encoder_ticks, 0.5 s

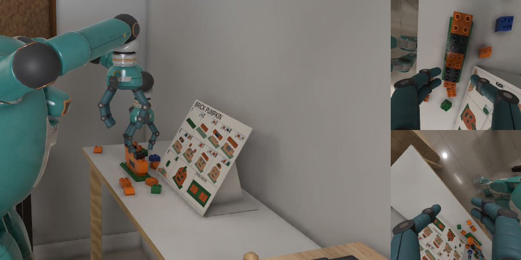R joints 85 96 -49 126 113 -98 -103, 337 -307 326, 1 1 -100, -92 39 -1, 56, tips 0 -37 146, 12 36 147, -12 36 147. L joints 83 63 -79 109 -94 77 86, 435 196 104, -1 0 -100, 93 36 -1, 55, tips 0 36 145, 12 -35 147, -12 -35 147. Torso joints 469. Base. Camera 234 -1679 681, 20 94 -26, 98 -19 4
3016,3143,1496,3483,3338,931,882,56,0,-37,146,12,36,147,-12,36,147,2995,2764,1152,3291,974,2928,3024,55,0,36,145,12,-35,147,-12,-35,147,469,0,0,2048

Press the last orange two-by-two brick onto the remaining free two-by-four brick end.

3015,3142,1495,3483,3338,932,882,56,0,-37,146,12,36,147,-12,36,147,3007,2558,1121,3135,924,2916,3177,55,0,37,145,12,-35,147,-12,-35,147,470,0,0,2048
